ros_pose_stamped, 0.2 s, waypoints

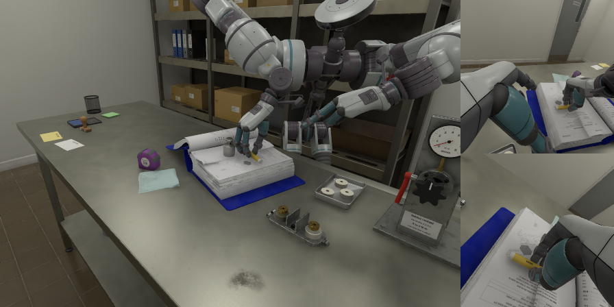R 586 -394 94, -7 -3 -100, 51 -86 -1, 9, tips 23 43 152, 30 72 154, 6 73 154. L 687 -194 226, -52 -43 -73, -59 80 -5, 84, tips 22 14 152, 30 -130 154, 8 -50 80. Camera 1465 -462 477, -91 0 -41, -1 100 1
right_pose: {position: {x: 0.5860, y: -0.3943, z: 0.0936}, orientation: {x: 0.964, y: 0.262, z: -0.038, w: 0.007}}
right_gripper: {position: 0.0092}
right_thumb: {thumb_x: 0.0230, thumb_y: 0.0433, thumb_z: 0.1525}
right_index: {index_x: 0.0302, index_y: 0.0723, index_z: 0.1542}
right_middle: {middle_x: 0.0063, middle_y: 0.0735, middle_z: 0.1540}
left_pose: {position: {x: 0.6874, y: -0.1937, z: 0.2258}, orientation: {x: 0.282, y: -0.887, z: 0.136, w: 0.339}}
left_gripper: {position: 0.0837}
left_thumb: {thumb_x: 0.0216, thumb_y: 0.0142, thumb_z: 0.1517}
left_index: {index_x: 0.0300, index_y: -0.1297, index_z: 0.1536}
left_middle: {middle_x: 0.0076, middle_y: -0.0500, middle_z: 0.0799}

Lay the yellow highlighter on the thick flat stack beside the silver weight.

right_pose: {position: {x: 0.5857, y: -0.3946, z: 0.0905}, orientation: {x: 0.964, y: 0.263, z: -0.038, w: 0.007}}
right_gripper: {position: 0.0000}
right_thumb: {thumb_x: 0.0254, thumb_y: 0.0574, thumb_z: 0.1475}
right_index: {index_x: 0.0295, index_y: 0.0622, index_z: 0.1507}
right_middle: {middle_x: 0.0064, middle_y: 0.0692, middle_z: 0.1523}
left_pose: {position: {x: 0.6871, y: -0.1936, z: 0.2261}, orientation: {x: 0.282, y: -0.887, z: 0.136, w: 0.339}}
left_gripper: {position: 0.0834}
left_thumb: {thumb_x: 0.0216, thumb_y: 0.0135, thumb_z: 0.1519}
left_index: {index_x: 0.0299, index_y: -0.1297, index_z: 0.1536}
left_middle: {middle_x: 0.0077, middle_y: -0.0501, middle_z: 0.0798}
